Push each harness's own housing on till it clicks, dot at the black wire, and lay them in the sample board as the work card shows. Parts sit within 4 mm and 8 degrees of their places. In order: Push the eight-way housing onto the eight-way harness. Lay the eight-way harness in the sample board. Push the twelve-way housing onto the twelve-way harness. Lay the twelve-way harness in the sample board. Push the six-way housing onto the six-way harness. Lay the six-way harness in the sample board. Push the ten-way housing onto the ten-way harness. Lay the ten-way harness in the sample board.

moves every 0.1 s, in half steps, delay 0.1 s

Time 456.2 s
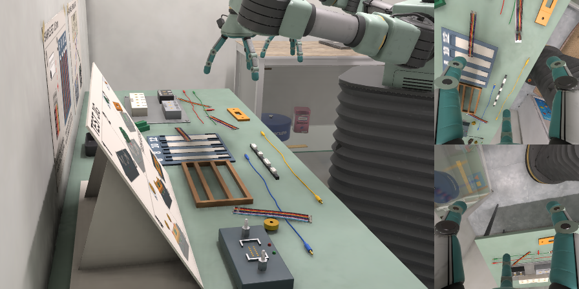C520 R567570685500600500452500412142t500418647i571541647m429541647e635522707 L518563574500600500548500588142t500582647i571459647m429459647e528517506

hold
hold
hold
hold
hold
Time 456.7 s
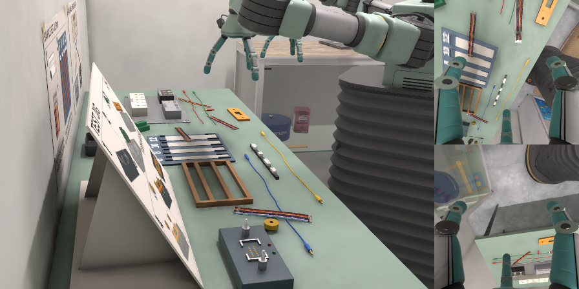C520 R567570685500600500452500412142t500418647i571541647m429541647e635522707 L518563574500600500548500588142t500582647i571459647m429459647e528517506

hold
hold
hold
hold
hold
hold
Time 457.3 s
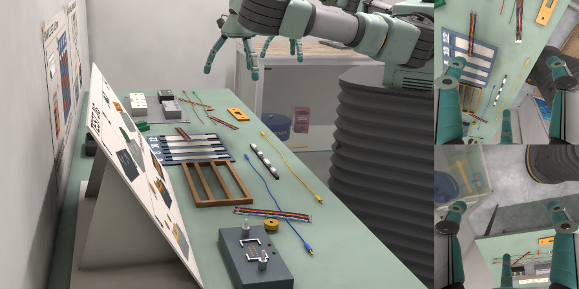C520 R567570685500600500452500412142t500418647i571541647m429541647e635522707 L518563574500600500548500588142t500582647i571459647m429459647e528517506

hold
hold
hold
hold
hold
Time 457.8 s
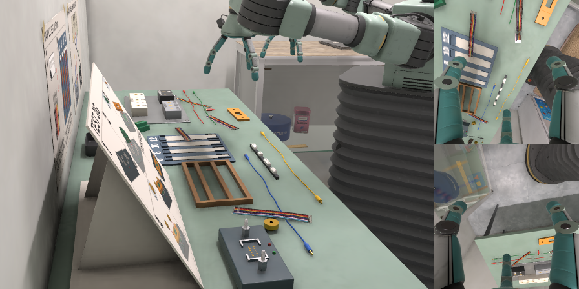C520 R567570685500600500452500412142t500418647i571541647m429541647e635522707 L518563574500600500548500588142t500582647i571459647m429459647e528517506

hold
hold
hold
hold
hold
